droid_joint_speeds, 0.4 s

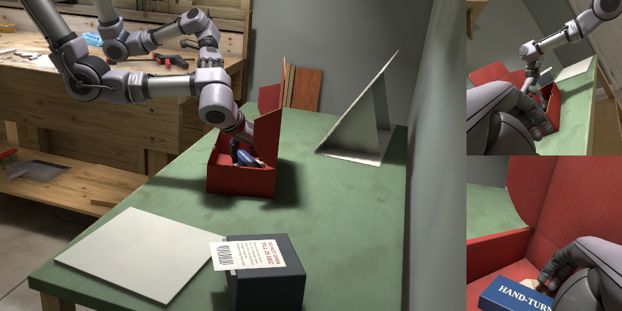R joints 25 -3 72 32 -67 -27, 602 -125 44, -6 32 -95, 88 46 10, 54, tips 15 11 124, 23 80 126, 5 80 126, -11 40 66, -27 38 59. L joints 3 21 115 76 -85 -50, 425 173 143, 3 -39 -92, -31 87 -38, 33, tips 15 -23 124, 23 -70 125, 5 -71 126, -11 -40 66, -27 -38 60. Torso joints 694. Base. Camera 674 -1226 515, -9 92 -39, 99 12 5

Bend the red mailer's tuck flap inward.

[-0.09, 0.05, 0.57, 0.01, -0.39, 0.26, 0.54, 0.000, 0.013, 0.000, -0.001, -0.014, 0.000, 0.000, -0.016, 0.000, 0.000, 0.000, 0.000, 0.000, 0.000, 0.000, 0.00, 0.00, 0.00, 0.00, 0.00, 0.00, 0.66, 0.000, 0.000, 0.000, 0.000, 0.000, 0.000, 0.000, 0.000, 0.000, 0.000, 0.000, 0.000, 0.000, 0.000, 0.000, 0.000, 0.000, 0.000, 0.000]
